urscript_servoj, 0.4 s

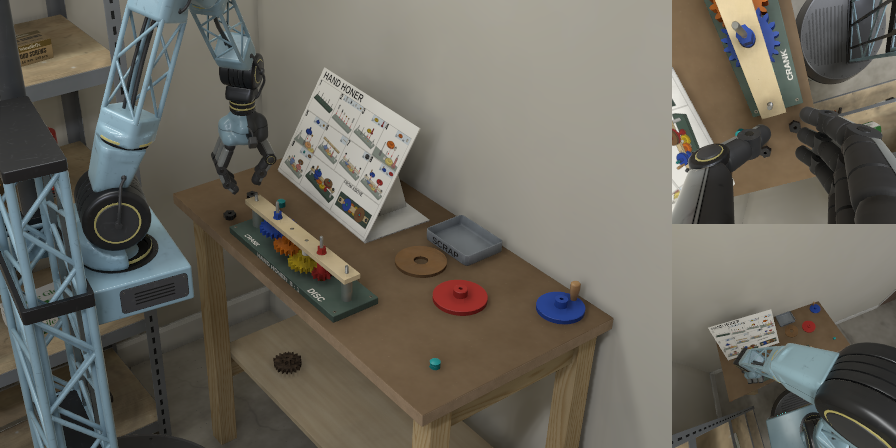R joints 8 16 43 133 -16 38 -121, 433 235 136, -3 1 -100, -98 20 3, 35, tips 0 -30 176, 30 29 178, 0 28 178, -30 28 178. Torso joints 494. Base. Camera -333 -1745 1321, 39 76 -53, 89 -46 0
servoj([0.1311, 0.2781, 0.7544, 2.3141, -0.2714, 0.6647, -2.1140])
rq_move(196)
set_thumb([0.000, -0.030, 0.176])
set_index([0.030, 0.029, 0.178])
set_middle([0.000, 0.028, 0.178])
set_ring([-0.030, 0.028, 0.178])
set_torso([0.494])
set_base([0.000, 0.000, 0.0000])

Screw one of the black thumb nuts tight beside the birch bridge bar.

servoj([-0.0743, 0.4439, 0.6841, 2.3250, -0.5084, 0.5429, -2.0131])
rq_move(181)
set_thumb([0.000, -0.035, 0.176])
set_index([0.030, 0.033, 0.178])
set_middle([0.000, 0.033, 0.178])
set_ring([-0.030, 0.032, 0.178])
